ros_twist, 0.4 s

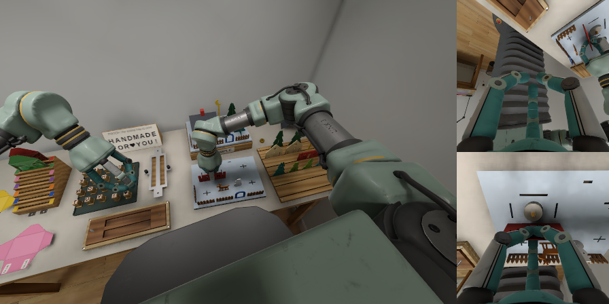R 467 -85 47, -2 1 -100, -64 -77 1, 3, tips 0 -7 147, 7 5 147, -11 7 147. L 398 159 244, -43 -36 -83, 86 -44 -25, 14, tips 0 15 147, 13 -7 146, -13 -7 147. Base. Head -20 52. Camera 97 -25 670, 58 -21 -79, -34 -94 0

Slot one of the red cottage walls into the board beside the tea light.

right_twist: {linear: {x: 0.000, y: -0.004, z: 0.033}, angular: {x: 0.00, y: 0.00, z: 0.00}}
right_gripper: {position: 0.028}
right_thumb: {thumb_x: 0.000, thumb_y: -0.036, thumb_z: 0.000}
right_index: {index_x: 0.025, index_y: 0.013, index_z: 0.000}
right_middle: {middle_x: -0.026, middle_y: 0.014, middle_z: 0.000}
left_twist: {linear: {x: 0.000, y: 0.000, z: 0.000}, angular: {x: 0.00, y: 0.00, z: 0.00}}
left_gripper: {position: 0.014}
left_thumb: {thumb_x: 0.000, thumb_y: 0.000, thumb_z: 0.000}
left_index: {index_x: 0.000, index_y: 0.000, index_z: 0.000}
left_middle: {middle_x: 0.000, middle_y: 0.000, middle_z: 0.000}
cmd_vel: {linear: {x: 0.000, y: 0.000}, angular: {z: 0.000}}
head: {pan: 0.00, tilt: 0.00}
